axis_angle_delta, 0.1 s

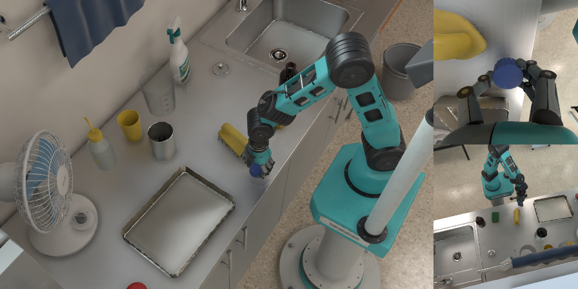R 327 207 55, 1 1 -100, -100 -4 -1, 40, tips 0 -24 121, 19 22 123, 0 30 123, -19 21 123. Camera -22 871 1251, 35 -46 -82, -83 -56 -3

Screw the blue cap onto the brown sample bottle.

position: -1.1 -3.0 3.8; rotation: -0.64 0.77 -0.02 0.2; gripper: 2.5; thumb: 0.0 3.2 -1.5; index: 0.0 -1.7 -0.6; middle: 0.0 -2.5 -0.7; ring: 0.0 -1.7 -0.6
